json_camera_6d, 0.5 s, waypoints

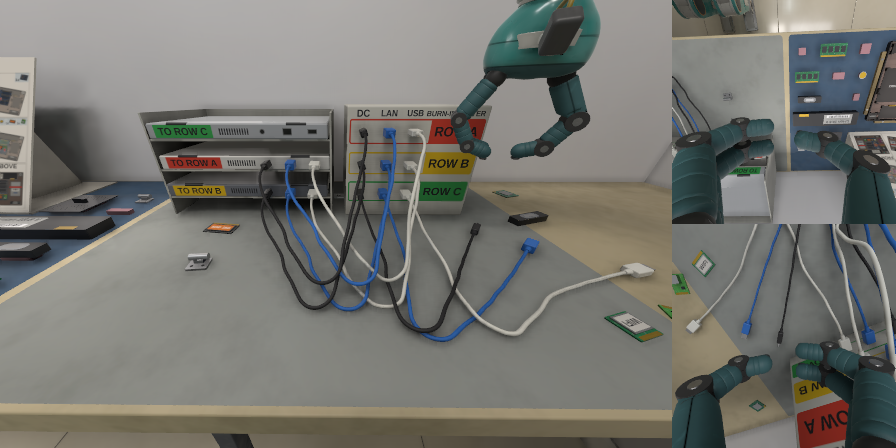R 209 -86 290, 3 85 53, -92 -19 35, 22, tips 0 -20 129, 12 19 131, -12 19 131. L -360 -145 155, 1 83 56, -100 -4 9, 19, tips 0 19 129, 12 -18 131, -12 -17 130. Base. Head 0 29. Camera 190, 0 -88 -48
{"right": {"position": [0.209, -0.086, 0.290], "rotation": [-0.397, 0.495, -0.773, -0.918, -0.191, 0.349], "gripper": 0.022, "thumb": [0.000, -0.020, 0.129], "index": [0.012, 0.019, 0.131], "middle": [-0.012, 0.019, 0.131]}, "left": {"position": [-0.360, -0.145, 0.155], "rotation": [-0.096, 0.559, -0.824, -0.995, -0.043, 0.086], "gripper": 0.019, "thumb": [0.000, 0.019, 0.129], "index": [0.012, -0.018, 0.131], "middle": [-0.012, -0.017, 0.130]}, "base": [0.000, 0.000, 0.000], "head": [-0.001, 0.500]}

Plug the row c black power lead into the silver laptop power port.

{"right": {"position": [0.225, -0.015, 0.349], "rotation": [-0.455, 0.486, -0.746, -0.890, -0.220, 0.400], "gripper": 0.022, "thumb": [0.000, -0.020, 0.129], "index": [0.012, 0.019, 0.131], "middle": [-0.012, 0.019, 0.131]}, "left": {"position": [-0.360, -0.145, 0.155], "rotation": [-0.096, 0.559, -0.824, -0.995, -0.043, 0.086], "gripper": 0.020, "thumb": [0.000, 0.020, 0.130], "index": [0.012, -0.018, 0.131], "middle": [-0.012, -0.017, 0.130]}, "base": [0.000, 0.000, 0.000], "head": [0.001, 0.500]}
